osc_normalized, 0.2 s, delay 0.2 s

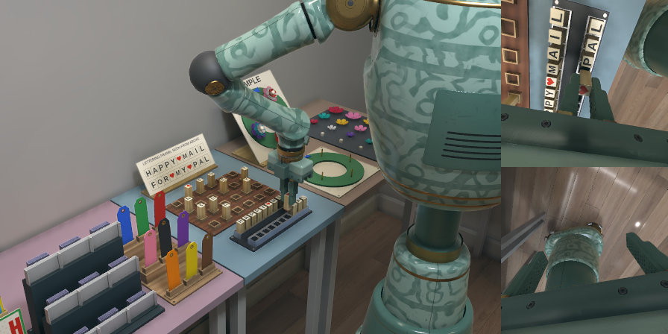R 379 -161 85, 0 0 -100, 0 -100 0, 110. L 154 346 75, 0 0 -100, -58 -81 0, 15. Base. Camera -1210 314 924, 87 8 -49, 10 -99 1

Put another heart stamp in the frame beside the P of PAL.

[0.000, 0.000, 0.000, 0.000, 0.000, 0.000, -1.00, 0.001, 0.000, -0.080, 0.000, 0.000, 0.000, 1.00, 0.000, 0.000, 0.000]
